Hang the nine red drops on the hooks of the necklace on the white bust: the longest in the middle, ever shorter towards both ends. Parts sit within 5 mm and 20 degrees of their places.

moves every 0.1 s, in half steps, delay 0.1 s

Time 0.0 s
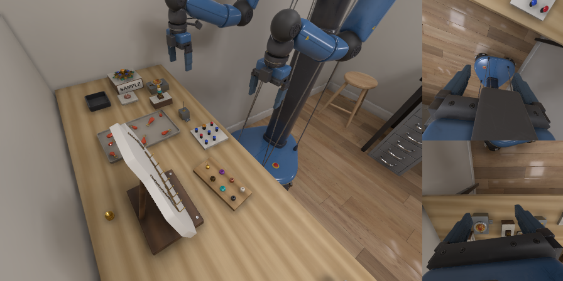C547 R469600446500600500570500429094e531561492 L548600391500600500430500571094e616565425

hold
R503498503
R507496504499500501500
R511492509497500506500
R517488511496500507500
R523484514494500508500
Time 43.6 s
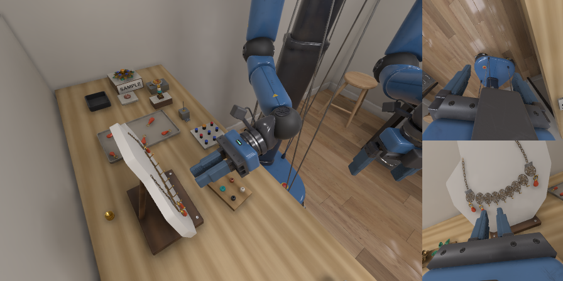C547 R493590307416532456461521590021e538567411 L605600318500600500401500512094e636565387

R466476596445560464500
R461484589444562466500
R461488580444562469500
R463492576444562471500
R463496573442564473500
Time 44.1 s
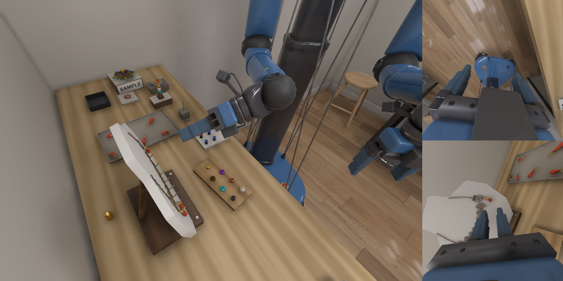C547 R484585331413547485524568569021e538567419 L605600318500600500401500512094e636565387

R462496569442564476500
R463498565444566480500
R463502562445566481500
R460504559446566483500
R460506556446568483500
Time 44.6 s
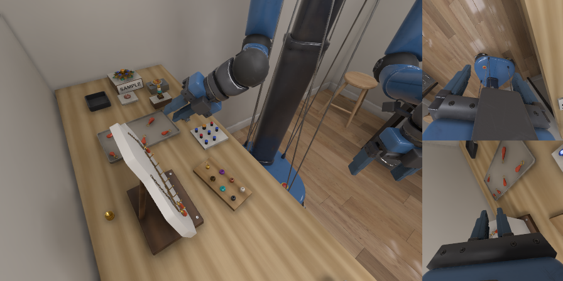C547 R473585350423563507563577498021e538567420 L605600318500600500401500512094e636565387

R457506551448568484500
R455508548449570486500
R453512546452572486500
R450514541452572486500
R445518535455572486500
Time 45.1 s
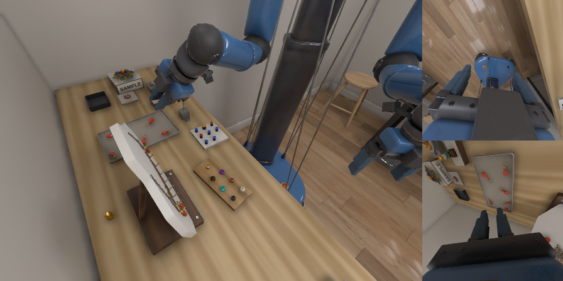C547 R460587363443581517546548425021e536567416 L605600318500600500401500512094e636565387

R440522528458574486500
R438526517459576484500
R435530508462576484500
R432534494465578481500
R431540478466578480500
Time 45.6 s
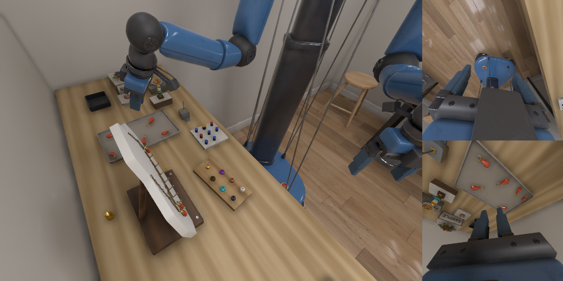C547 R443595368469594514483509402021e523565407 L605600318500600500401500512094e636565387

R429548460470578479500
R434554445473576479500
R442556436479566482500
R454558436485552484500
R469550449490530490500
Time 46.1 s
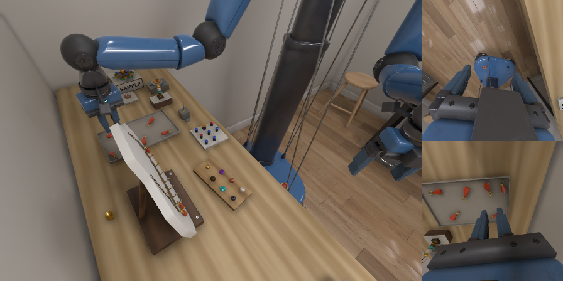C547 R425610355496600503424499435021e498555395 L605600318500600500401500512094e636565387

R483538466496512496500
R494524483
R499512493
hold
hold
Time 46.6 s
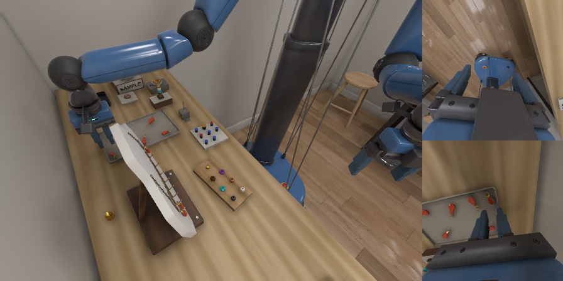C547 R421617348500600500418500443021e489547389 L605600318500600500401500512094e636565387

hold
hold
R500500500
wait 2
R501502496501480507479
R503506492503460514500
R504508493504450518500
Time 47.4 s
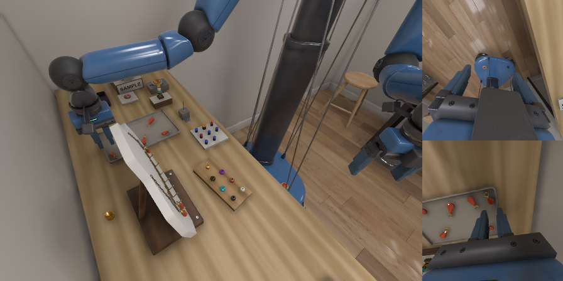C547 R421618348497600500422498438021e490548389 L605600318500600500401500512094e636565387

R500504494503446520500
R499504496503444520500
R497502494503444520500
R497502494504444521500
R497504494504444521500
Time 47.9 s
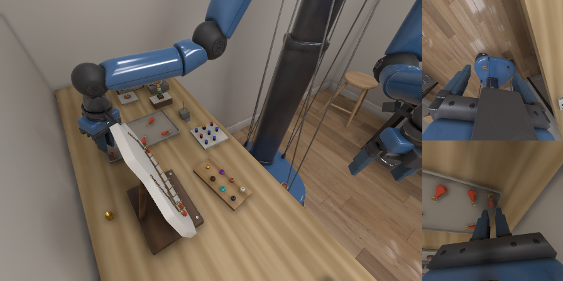C547 R422619346480598497464490407010e499554392 L605600318500600500401500512094e636565387

R497504494503444520500
R497502494503444520500
R497502494504444521500
R497502494504444521500
R497504494504444518500
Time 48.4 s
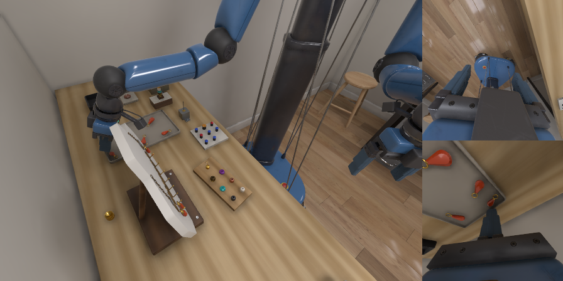C547 R421620344465592485519491402000e507559398 L605600318500600500401500512094e636565387

R499506493504446518500
R499510493503458514500
R497514494501474510500
R496512496500488506500
R499508499
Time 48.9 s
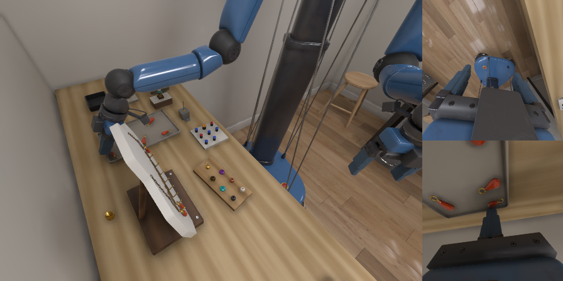C547 R420622342461587471559500419000e510561401 L605600318500600500401500512094e636565387

R504502504
R510500507
R510500507
R508498509501502499500
R503492508500514494500
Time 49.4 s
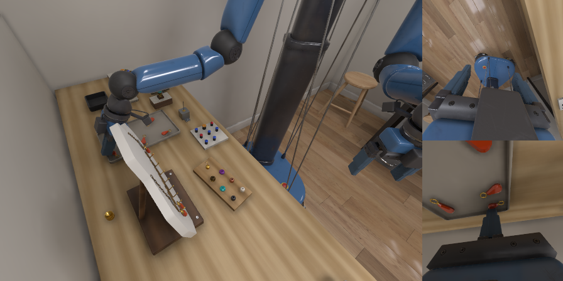C547 R421623343460587471560500420000e512562402 L605600318500600500401500512094e636565387

R499484507497530489500
R497484508497546483500
R499492510499554479500
R500496508497558477500
R501498510497558477500
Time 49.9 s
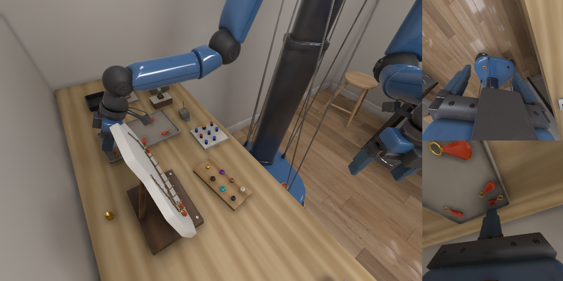C547 R421621346464592482531493405000e509560400 L605600318500600500401500512094e636565387

R503498508497558477500
R503496508497560477500
R504496507497560477500
R504498507497558480500
R503498506497558480500
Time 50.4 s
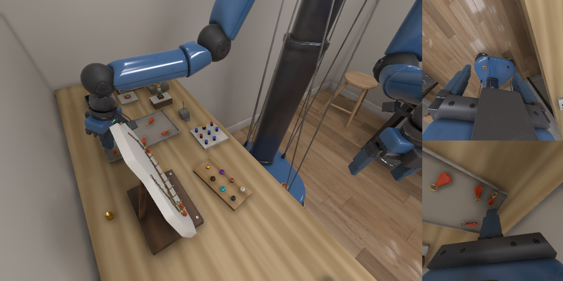C547 R422620348479598496473490404000e501555394 L605600318500600500401500512094e636565387

R503498506497558477500
R504498504496554479500
R504498504497546483500
R503500503499530487500
R500500500500516494500
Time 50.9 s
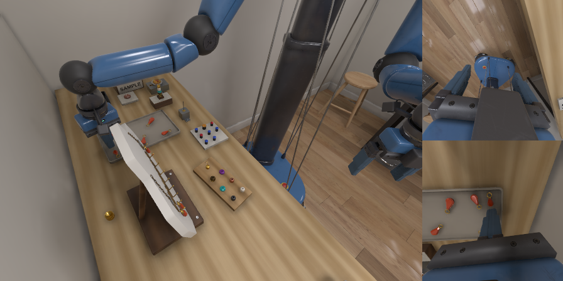C547 R423620349497600500428498431000e492550391 L605600318500600500401500512094e636565387

hold
hold
hold
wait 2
R504502499499498499519
R509506494
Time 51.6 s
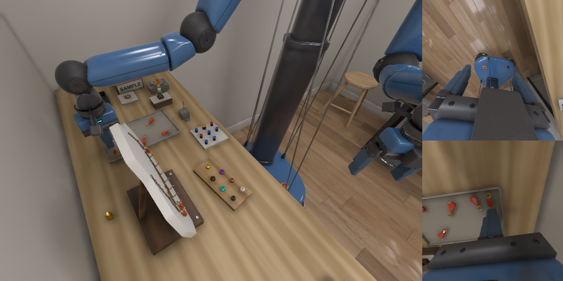C547 R423620349500600500423500436000e491548390 L605600318500600500401500512094e636565387

R509510494500496500500
R506510494
R503512497499498501500
R501512499
R501514501
